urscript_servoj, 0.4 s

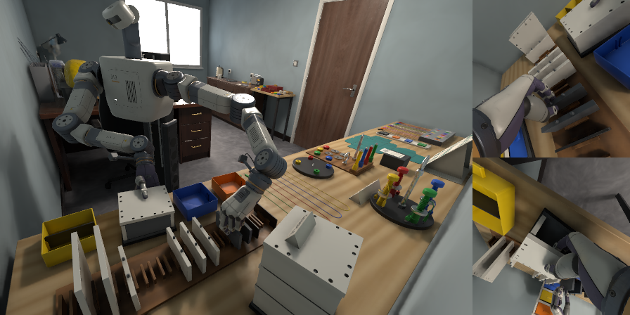R joints 57 -17 -95 75 9 -61 -111, 484 331 859, 76 65 2, 2 0 -100, 5, tips 12 35 125, 22 55 126, 5 55 126, -12 69 122, -28 71 109. L joints 60 78 -74 52 131 -64 -79, 492 635 849, 0 0 -100, -78 62 0, 6, tips 15 -37 124, 20 -58 126, 4 -58 124, -10 -40 66, -21 -39 59. Torso joints 660. Base. Camera 956 738 1314, -87 -21 -44, -27 96 8
servoj([0.9886, -0.3046, -1.6546, 1.3165, 0.1484, -1.0593, -1.9402]) # right
rq_move(242) # right
set_thumb([0.012, 0.035, 0.125]) # right
set_index([0.022, 0.055, 0.126]) # right
set_middle([0.005, 0.055, 0.126]) # right
set_ring([-0.012, 0.069, 0.122]) # right
set_little([-0.028, 0.071, 0.109]) # right
servoj([1.0461, 1.3603, -1.2839, 0.9150, 2.2820, -1.1166, -1.3724]) # left
rq_move(239) # left
set_thumb([0.015, -0.037, 0.124]) # left
set_index([0.020, -0.058, 0.126]) # left
set_middle([0.004, -0.058, 0.124]) # left
set_ring([-0.010, -0.040, 0.066]) # left
set_little([-0.021, -0.039, 0.059]) # left
set_torso([0.660])
set_base([0.000, 0.000, 0.0000])

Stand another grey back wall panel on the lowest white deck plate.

servoj([0.9887, -0.3045, -1.6550, 1.3180, 0.1468, -1.0614, -1.9395]) # right
rq_move(241) # right
set_thumb([0.012, 0.034, 0.125]) # right
set_index([0.022, 0.056, 0.126]) # right
set_middle([0.005, 0.057, 0.126]) # right
set_little([-0.028, 0.072, 0.109]) # right
servoj([1.0908, 1.3942, -1.2638, 0.9663, 2.2311, -1.1463, -1.3032]) # left
rq_move(255) # left
set_thumb([0.013, -0.037, 0.126]) # left
set_index([0.022, -0.053, 0.125]) # left
set_middle([0.003, -0.054, 0.126]) # left
